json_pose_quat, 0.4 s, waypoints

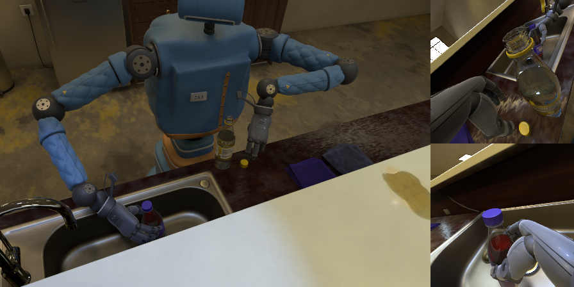R 510 -343 11, -5 79 -61, 100 6 0, 49, tips 16 14 124, 26 78 124, 6 81 125, -15 78 121. L 411 42 111, -4 -2 -100, -87 49 3, 46, tips 17 -16 123, 26 -78 125, 6 -78 124, -13 -40 67. Camera 1040 -462 923, -61 35 -71, 41 91 10
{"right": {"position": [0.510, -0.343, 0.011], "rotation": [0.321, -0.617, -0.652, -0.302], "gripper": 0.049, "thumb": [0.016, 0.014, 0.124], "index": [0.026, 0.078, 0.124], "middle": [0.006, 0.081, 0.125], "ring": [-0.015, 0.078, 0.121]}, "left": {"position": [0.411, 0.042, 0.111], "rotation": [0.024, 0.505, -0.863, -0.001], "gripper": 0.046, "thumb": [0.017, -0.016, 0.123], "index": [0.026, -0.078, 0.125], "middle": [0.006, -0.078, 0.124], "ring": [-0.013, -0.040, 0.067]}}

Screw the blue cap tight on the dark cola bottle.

{"right": {"position": [0.509, -0.350, -0.021], "rotation": [0.323, -0.605, -0.664, -0.297], "gripper": 0.035, "thumb": [0.019, 0.042, 0.117], "index": [0.027, 0.066, 0.122], "middle": [0.006, 0.072, 0.123], "ring": [-0.018, 0.075, 0.121]}, "left": {"position": [0.394, 0.052, 0.069], "rotation": [0.004, 0.562, -0.827, 0.002], "thumb": [0.019, -0.016, 0.123], "middle": [0.006, -0.079, 0.124], "ring": [-0.013, -0.040, 0.066]}}
